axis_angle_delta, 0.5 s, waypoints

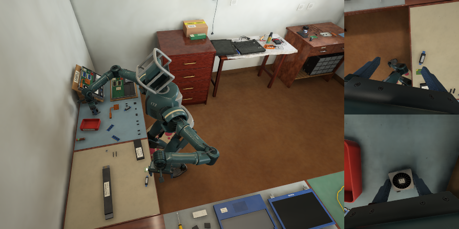R 497 -374 16, 0 0 -100, -2 -100 0, 58. L 265 459 142, -1 0 -100, 83 -56 -1, 110. Base. Camera 434 920 1228, -31 -59 -75, -88 47 0

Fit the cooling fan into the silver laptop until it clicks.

right position: -1.1 -0.3 2.5; rotation: -0.02 0.00 -1.00 0.8; gripper: 4.5
base: 0.0 0.0 0.0
